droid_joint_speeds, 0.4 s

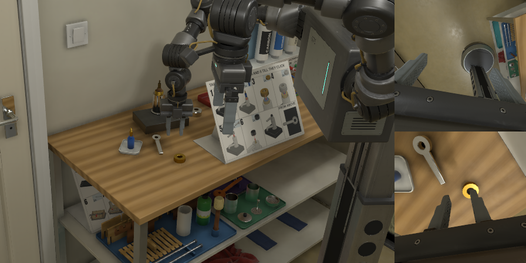R joints 89 37 -119 101 -61 -6 -117, 494 -288 922, 0 0 -100, -100 0 0, 34. L joints -26 147 34 89 -84 49 122, 481 412 1371, 0 0 -100, 0 -100 0, 110. Torso joints 855. Base. Camera 693 1381 1890, -14 -86 -50, -99 12 8

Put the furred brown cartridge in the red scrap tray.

[0.26, 0.30, 0.01, -0.25, -0.16, 0.32, -0.29, 0.69, 0.00, -0.01, 0.00, 0.00, 0.00, 0.00, 0.00, 0.00, 0.000, 0.000, 0.000, 0.000]
